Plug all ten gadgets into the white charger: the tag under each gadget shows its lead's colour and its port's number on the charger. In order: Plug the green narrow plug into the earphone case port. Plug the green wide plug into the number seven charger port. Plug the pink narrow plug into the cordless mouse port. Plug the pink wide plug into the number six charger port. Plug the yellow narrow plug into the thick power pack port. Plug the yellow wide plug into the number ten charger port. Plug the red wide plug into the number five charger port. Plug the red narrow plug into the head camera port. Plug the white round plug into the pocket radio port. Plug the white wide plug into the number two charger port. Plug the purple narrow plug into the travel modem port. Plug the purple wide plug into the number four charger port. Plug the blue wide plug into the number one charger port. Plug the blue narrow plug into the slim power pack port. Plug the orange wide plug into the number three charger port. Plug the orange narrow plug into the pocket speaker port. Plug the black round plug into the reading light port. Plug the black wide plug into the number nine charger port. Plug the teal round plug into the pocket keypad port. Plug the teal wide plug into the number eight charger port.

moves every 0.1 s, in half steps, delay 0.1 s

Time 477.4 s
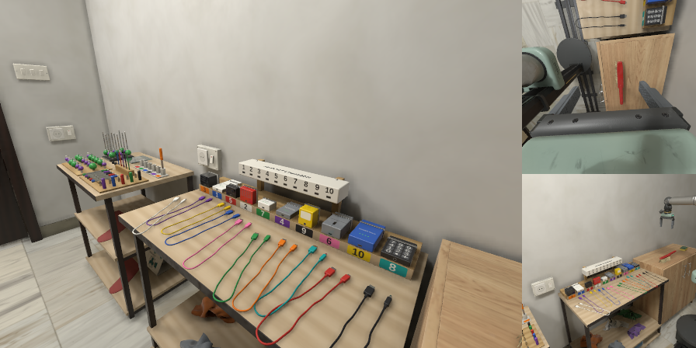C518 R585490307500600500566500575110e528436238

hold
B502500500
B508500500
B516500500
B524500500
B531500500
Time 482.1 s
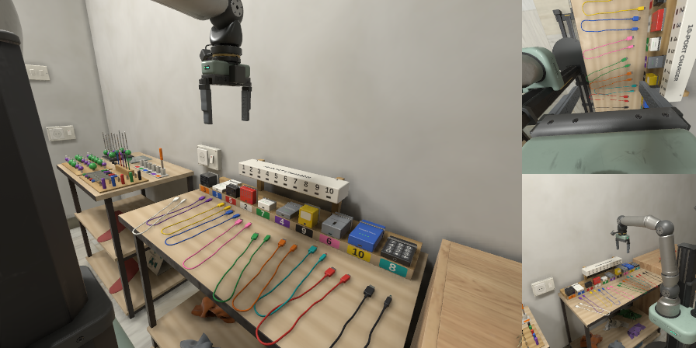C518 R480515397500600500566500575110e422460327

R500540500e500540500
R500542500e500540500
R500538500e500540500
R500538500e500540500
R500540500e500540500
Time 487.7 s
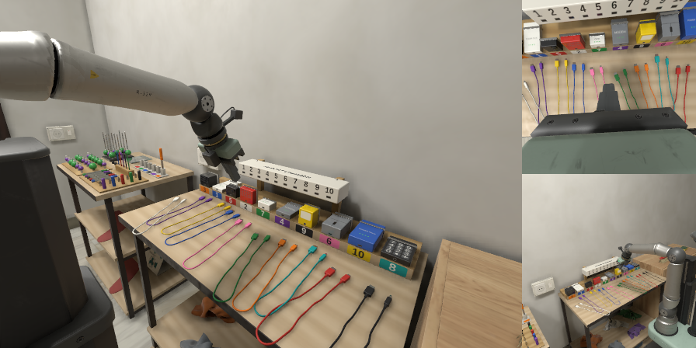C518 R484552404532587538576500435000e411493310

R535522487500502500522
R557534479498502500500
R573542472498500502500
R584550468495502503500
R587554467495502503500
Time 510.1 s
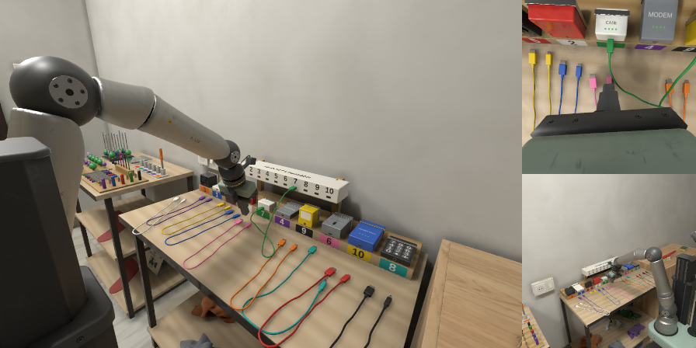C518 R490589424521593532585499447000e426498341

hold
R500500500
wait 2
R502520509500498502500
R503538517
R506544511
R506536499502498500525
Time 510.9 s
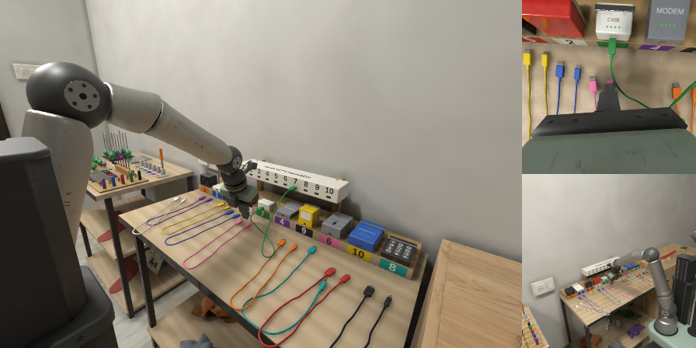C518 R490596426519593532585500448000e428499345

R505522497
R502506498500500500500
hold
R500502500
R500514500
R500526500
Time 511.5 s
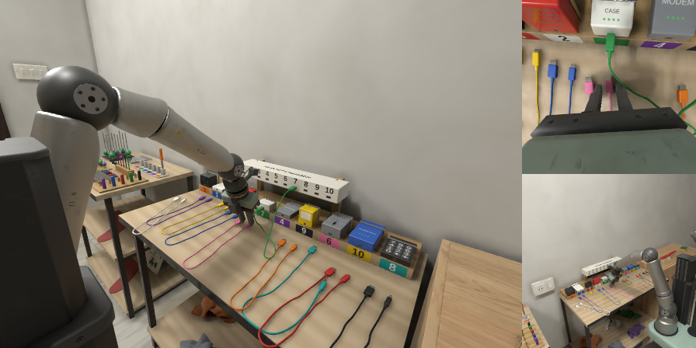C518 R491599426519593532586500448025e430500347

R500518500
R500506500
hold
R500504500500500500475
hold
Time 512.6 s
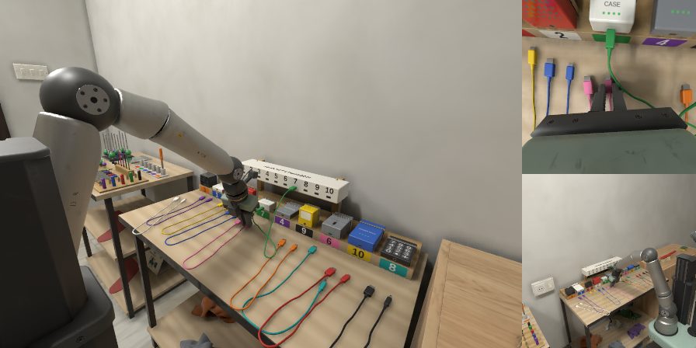C518 R490599425519593532586500448012e429499345

R496470491
hold
R500498500
hold
hold
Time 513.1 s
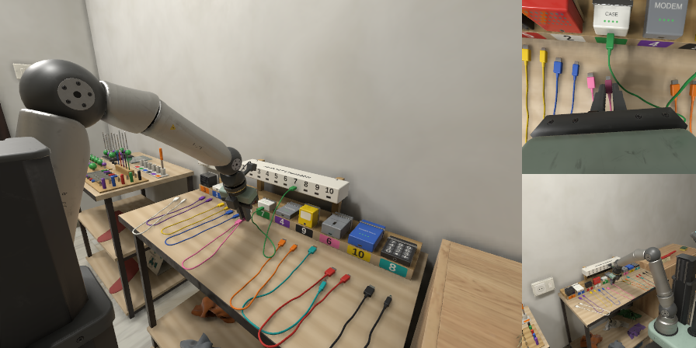C518 R490594424519593532586500448012e427498342

hold
R503484496
R508466491
R523454476500502500500
R539452459500504500500
R553456443500506500500
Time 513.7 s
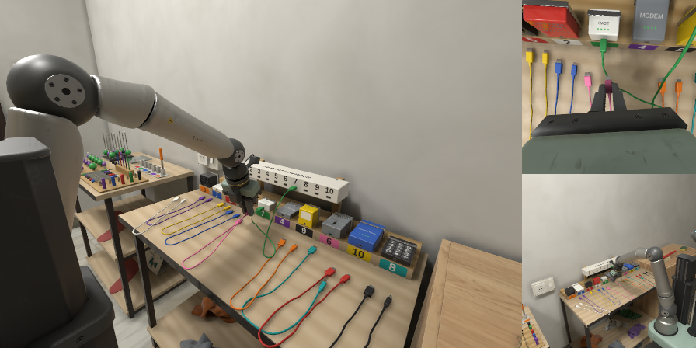C518 R495585418520593532585500447012e426497337

R564464440500506500500
R572474437500508500500
R578486439500508500500
R581502443500508500500
R584514448498508500500
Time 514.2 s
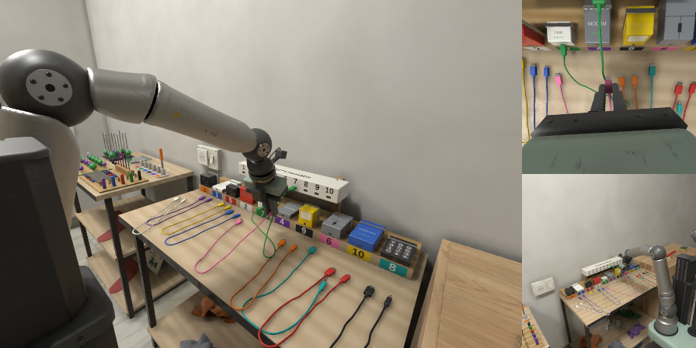C518 R515579401521593531581501441012e431497335

R585522454498508498500
R584530458500508498500
R585538465500508500500e559524520
R583540472500506500500
R569540492
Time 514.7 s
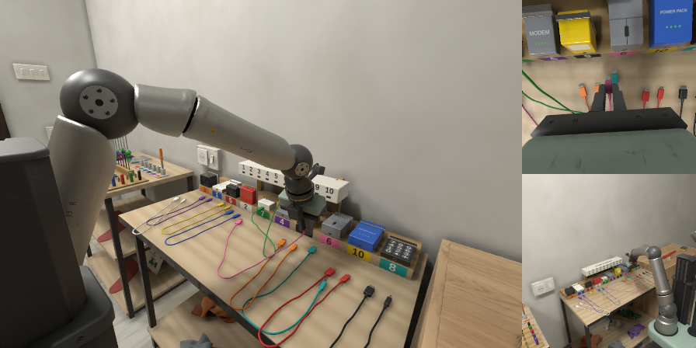C518 R538588390524593528577500436012e446503341

R551534513500502498500
R535522519
R521508519
R510502512
hold
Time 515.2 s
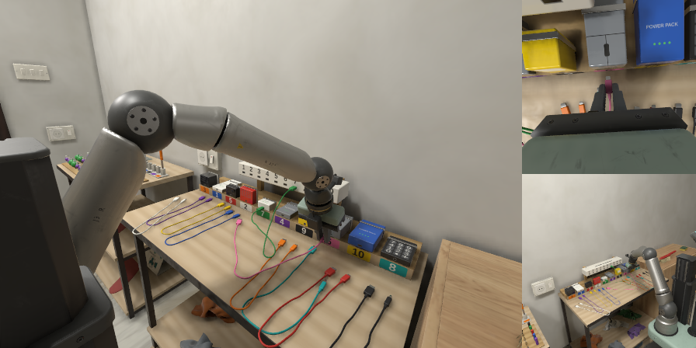C518 R547593394524593528576500435012e453508347

hold
hold
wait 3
R507500504
R515498507
R514500509
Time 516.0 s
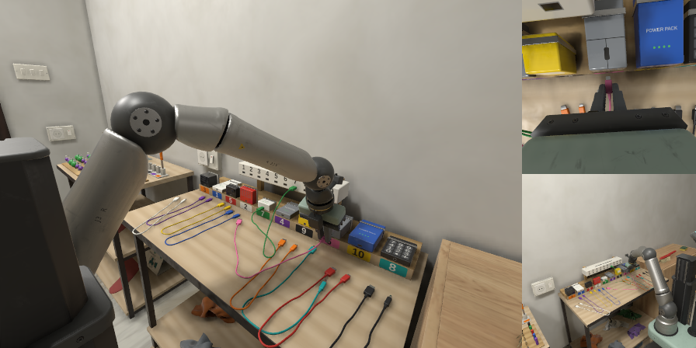C518 R549593395525593528576500435012e454509348

R508500510
R508498510
R508500510
R510500510502500498500
R511500515505500497500
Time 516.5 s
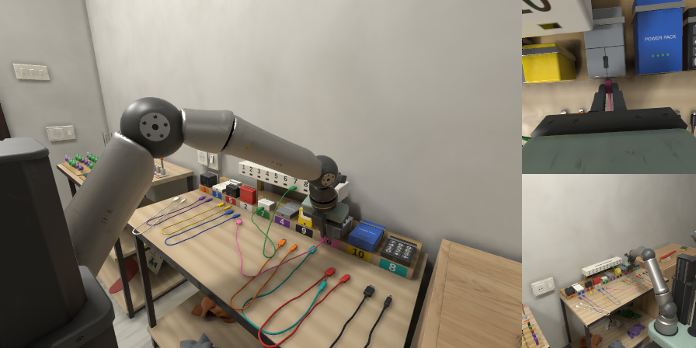C518 R550593397524593528576500435012e456511349

R515500517505502495500
R513498515506502493500
R513498515505500495500
R512498513502500498500
R508498510
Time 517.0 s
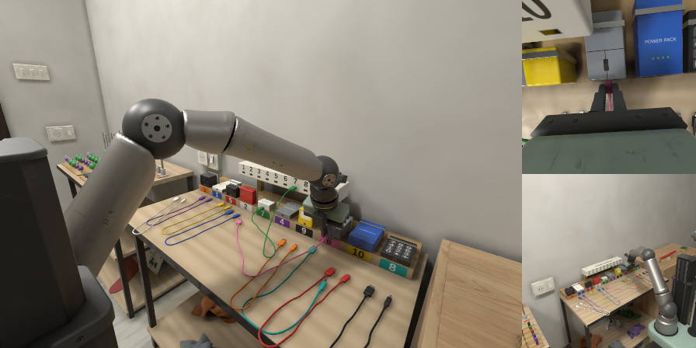C518 R551593397523593528576501435012e457511349

R505500505
R502500500501500496500
R500500498
R498500498500500500500
hold
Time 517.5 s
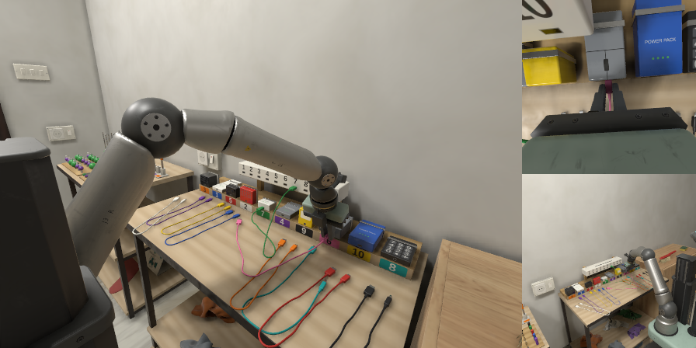C518 R551593397525593529576500435012e456511349

hold
R498500498500500500511
hold
R500498500
hold
R496490497
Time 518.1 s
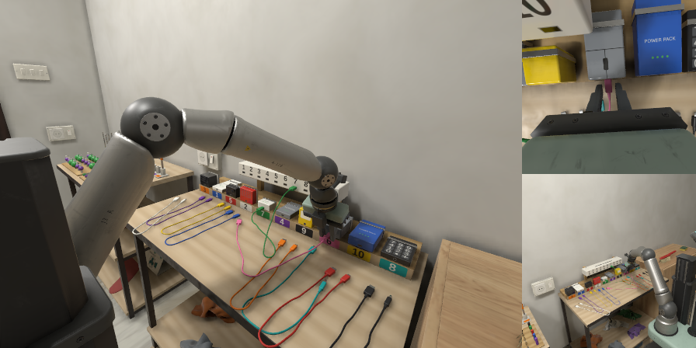C518 R551593397525593529576500435023e456511349

R490474490
R473460482500496500500
R449456481500490500500
R426458493500484500500
R407466513500478502500
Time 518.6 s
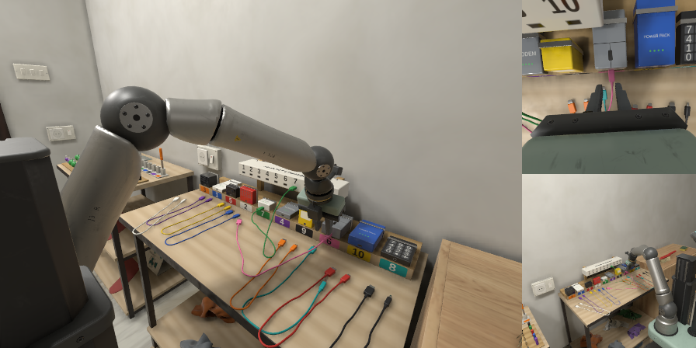C518 R542584394523592530579500439023e446503342

R400474528498474502500
R399482534498474500500
R398488538500472500500
R401494543500470502500
R404500551500470502500
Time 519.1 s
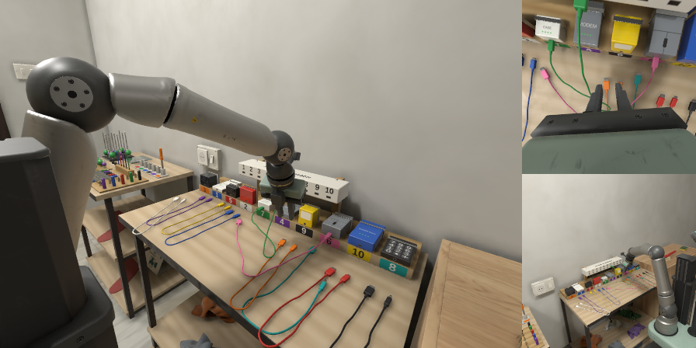C518 R514578402515593535592500461023e432497334

R410508561500472500500
R414514568500472500491
R420520571500474502500
R427526567500478502479
R439528559502484500500
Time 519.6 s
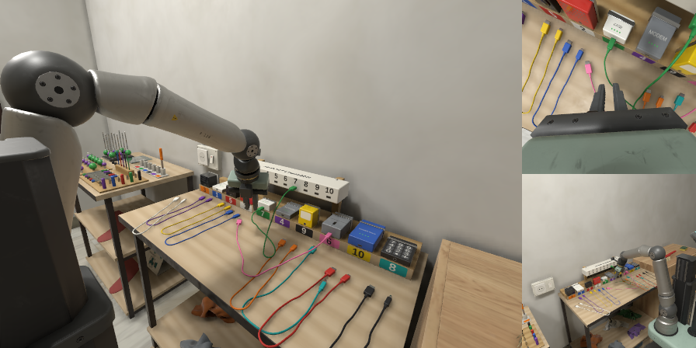C518 R490582420505593537599500486000e429497337

R458530544502492500500
R478528528
R493520513500498500500
hold
hold
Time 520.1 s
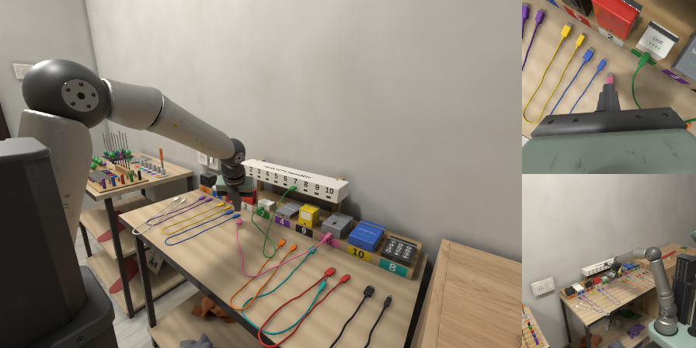C518 R482589429503593537600500492000e430499342

hold
hold
hold
R501510486500502500521
R501520474500502500525
R503528478
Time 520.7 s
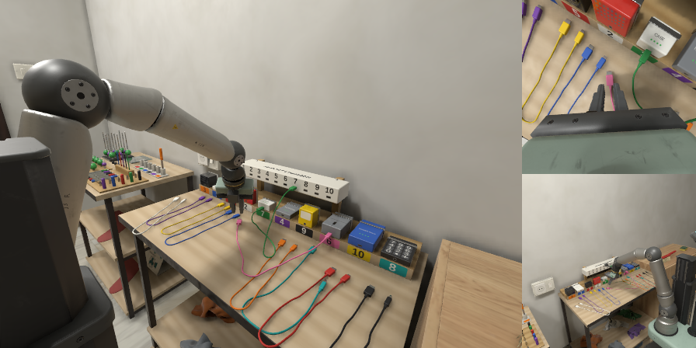C518 R483591426503593538600500492025e429498340

R502536490
R499540496
R500538500
R501530513
R501520523
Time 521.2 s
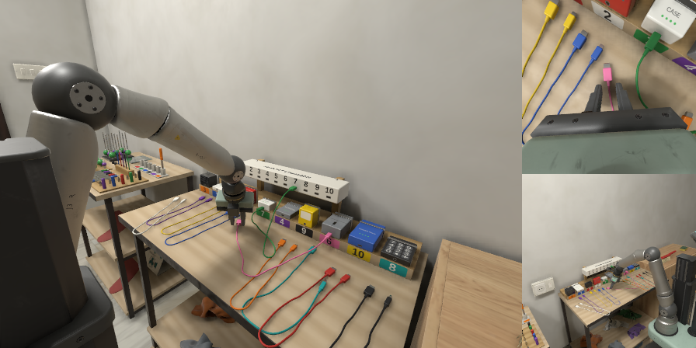C518 R483600426503593538600500491025e432500344

R501512527
R501506525
R501504516
R500504508500500500475
hold
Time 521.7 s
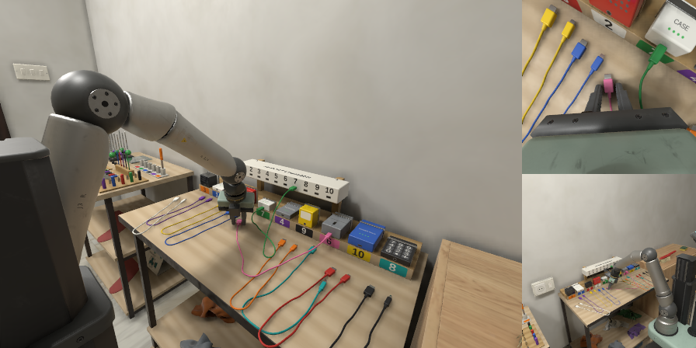C518 R483602430503593537600500491025e433501348

R499504504
hold
R500504498
R500500482
R498494461
R495478444
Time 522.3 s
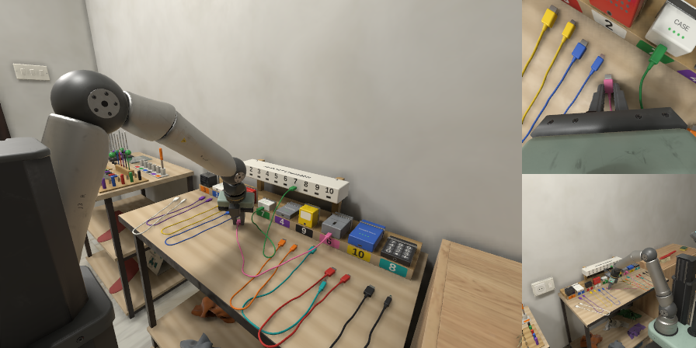C518 R483602428503593537600500492016e432500345

R496462442
R496456458
R498462479
R499476494
R500492498
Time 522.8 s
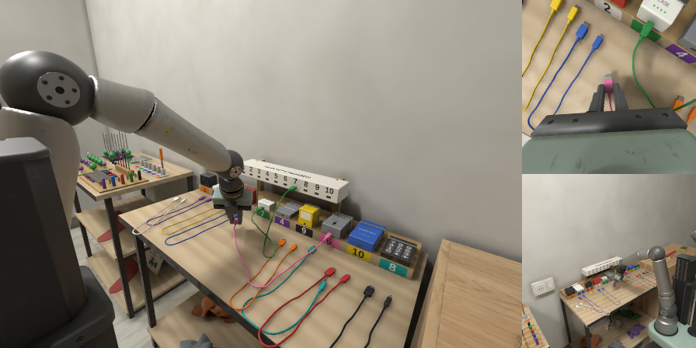C518 R482592417503593537600500491016e427496335

hold
hold
hold
R507484504
R517466508500504500500
R534458513500516500500
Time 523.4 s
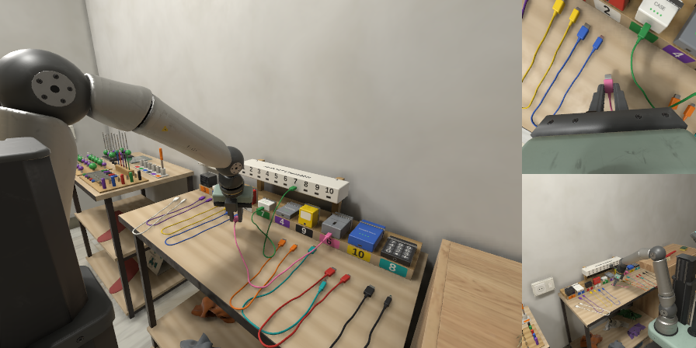C518 R483589418503593537600500491016e427496335

R547456518500526500500
R553458519500532500500
R553462519500536500500
R551466519500536500500
R549468520502536498500
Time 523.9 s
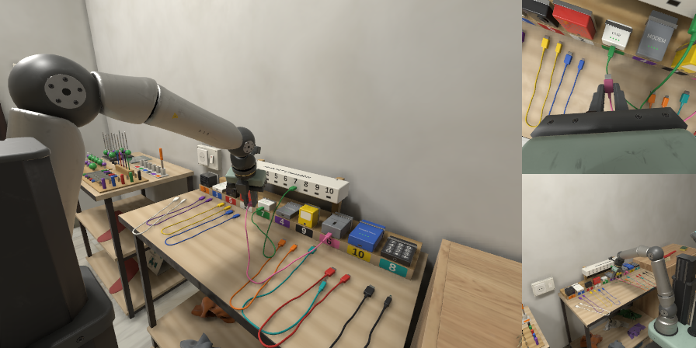C518 R497578422513593535593501464016e429498340

R553466521502536498500e517510524
R557468522500534500500
R558474526500528500500
R552480533500520498500
R541492531500512498500
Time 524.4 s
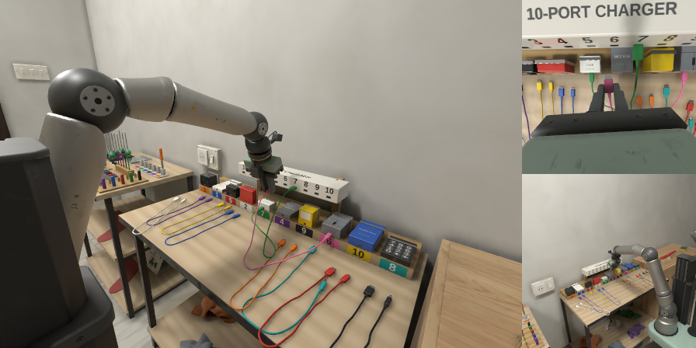C518 R512570429523593530578500438016e435503350

R526500524500504500500
R512502513
hold
hold
hold
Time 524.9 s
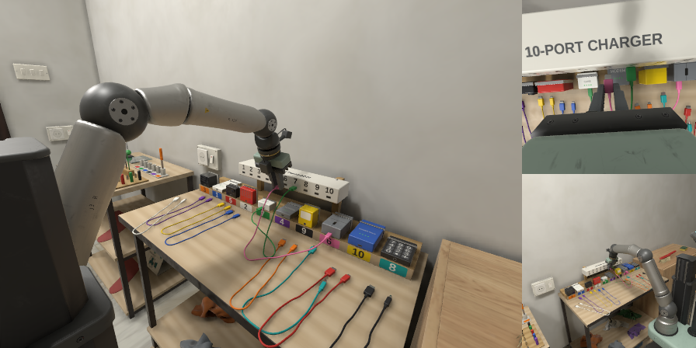C518 R516569433524593529576500435016e438505354

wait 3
R505500503
R509500506
R511502508
R510500510
R510500510
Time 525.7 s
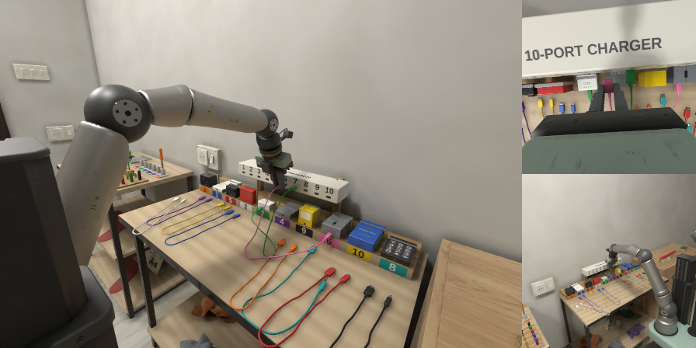C518 R518569435524593529576500435016e439507355

R510500510
R512500513502500498500
R513500515505500497500
R511500515505500495500
R513500517505500495500
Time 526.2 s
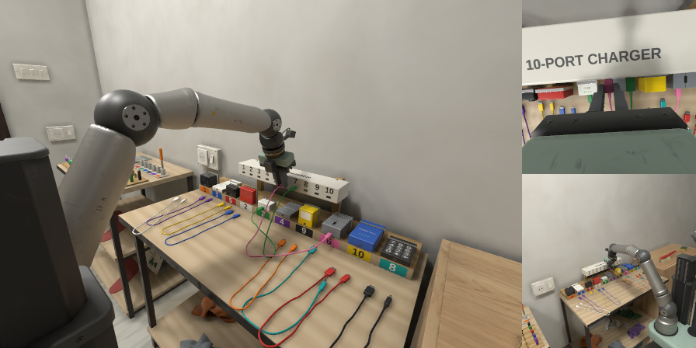C518 R520569436524593529576500435016e441508357

hold
R511500515505500497500
R508500512
R505500507503500496500
R502500502502500498500
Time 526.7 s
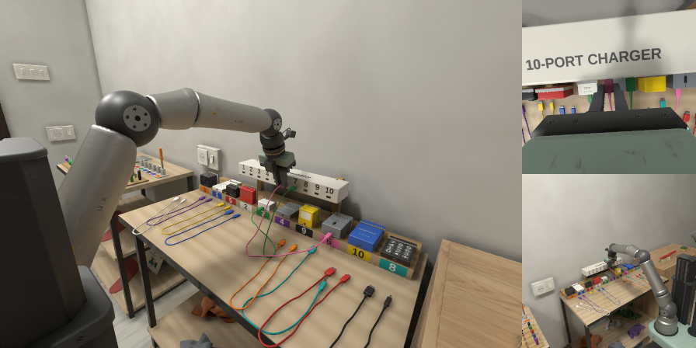C518 R520569436524593528576500435016e441508357

R500500500
hold
R498500500500500500500
hold
hold
R498500500500500500511
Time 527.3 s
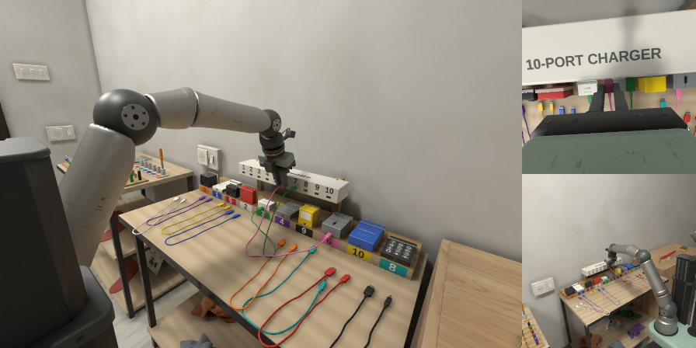C518 R520569436524592529576500435016e441508357

hold
R500500500
hold
R499492496
R492474490
R474472488500500500497
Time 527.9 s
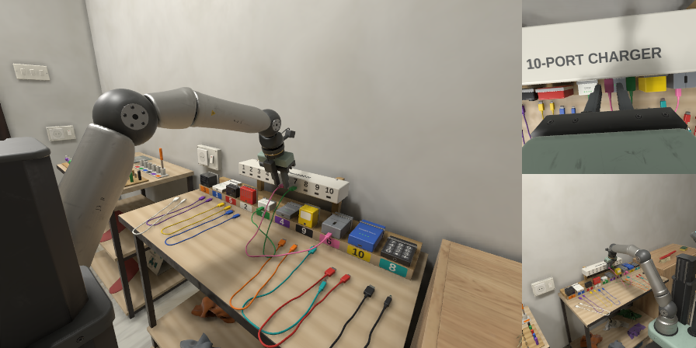C518 R519568436524593529576500435027e440507356

R448484493
R429506506
R419528526
R416544542
R415548546
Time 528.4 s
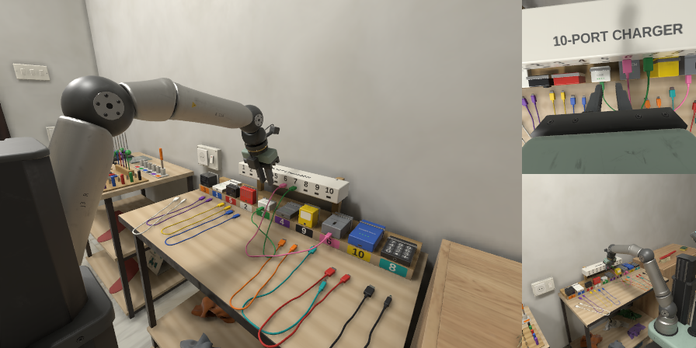C518 R502569438524592529576500435024e430503352

R415548544500502500500
R418548542
R418550542
R420552543
R426552540
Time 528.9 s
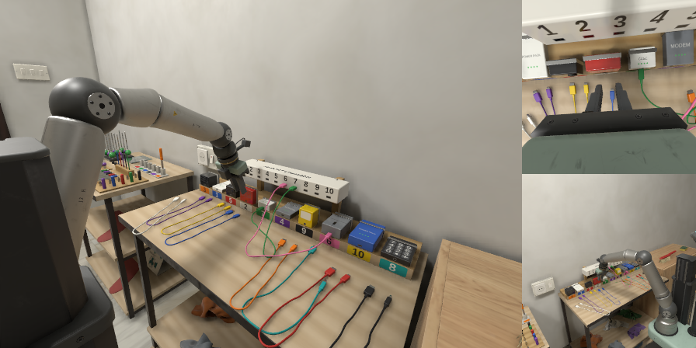C518 R479583451525592529576500434024e422504358

R444552533
R465546523500502502500
R487536514
R499522506500500500500
R502510502
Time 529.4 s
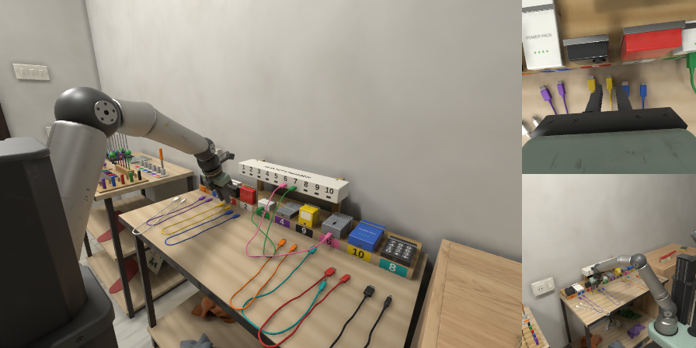C518 R468595458525593528575500434024e420507364

hold
hold
hold
hold
R504514501
R506528501
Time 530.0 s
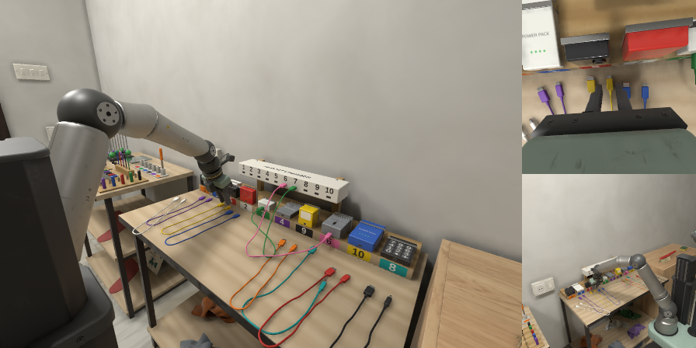C518 R469597458525593528575500434024e420508365

R504532503
R502524500
R500514500
R500504500
hold
